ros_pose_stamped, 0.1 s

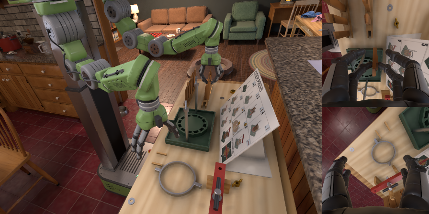R 509 -390 232, 0 0 -100, 60 80 0, 126, tips 18 -74 147, 18 74 147, -18 74 147, -18 -74 147. L 615 104 218, 1 0 -100, 100 0 1, 46, tips 18 31 147, 18 -31 147, -18 -12 147, -18 13 147. Base. Camera 716 -755 668, -35 74 -58, 93 35 -11
right_pose: {position: {x: 0.5093, y: -0.3904, z: 0.2315}, orientation: {x: -0.315, y: -0.949, z: 0.000, w: 0.001}}
right_gripper: {position: 0.1261}
right_thumb: {thumb_x: 0.0184, thumb_y: -0.0739, thumb_z: 0.1467}
right_index: {index_x: 0.0184, index_y: 0.0737, index_z: 0.1467}
right_middle: {middle_x: -0.0184, middle_y: 0.0737, middle_z: 0.1467}
right_ring: {ring_x: -0.0184, ring_y: -0.0737, ring_z: 0.1467}
left_pose: {position: {x: 0.6150, y: 0.1036, z: 0.2185}, orientation: {x: 0.709, y: 0.705, z: 0.003, w: 0.003}}
left_gripper: {position: 0.0458}
left_thumb: {thumb_x: 0.0184, thumb_y: 0.0309, thumb_z: 0.1466}
left_index: {index_x: 0.0184, index_y: -0.0309, index_z: 0.1466}
left_middle: {middle_x: -0.0184, middle_y: -0.0122, middle_z: 0.1466}
left_ring: {ring_x: -0.0184, ring_y: 0.0128, ring_z: 0.1467}
base: {forward: 0.0000, left: 0.0000, turn_left: 0.000}

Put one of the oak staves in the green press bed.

right_pose: {position: {x: 0.5097, y: -0.3911, z: 0.2311}, orientation: {x: -0.315, y: -0.949, z: -0.001, w: 0.001}}
right_index: {index_x: 0.0184, index_y: 0.0736, index_z: 0.1467}
right_middle: {middle_x: -0.0184, middle_y: 0.0736, middle_z: 0.1467}
right_ring: {ring_x: -0.0184, ring_y: -0.0736, ring_z: 0.1467}
left_pose: {position: {x: 0.6318, y: 0.0457, z: 0.2454}, orientation: {x: 0.711, y: 0.703, z: -0.001, w: 0.003}}
left_gripper: {position: 0.0459}
left_thumb: {thumb_x: 0.0184, thumb_y: 0.0306, thumb_z: 0.1470}
left_index: {index_x: 0.0184, index_y: -0.0311, index_z: 0.1466}
left_middle: {middle_x: -0.0184, middle_y: 0.0021, middle_z: 0.1407}
left_ring: {ring_x: -0.0184, ring_y: -0.0015, ring_z: 0.1411}
base: {forward: 0.0000, left: -0.0002, turn_left: 0.000}
